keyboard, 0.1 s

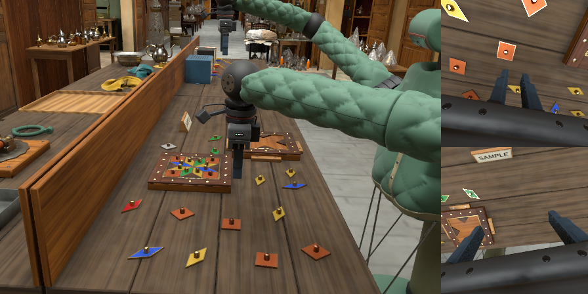R 20 186 1621, 0 100 0, -7 0 100, 110. L 51 366 833, 0 100 0, 5 0 100, 22. Base. Camera 1318, 1 35 94, 100 -3 0

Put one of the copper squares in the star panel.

L> a3 f20 s6 e1
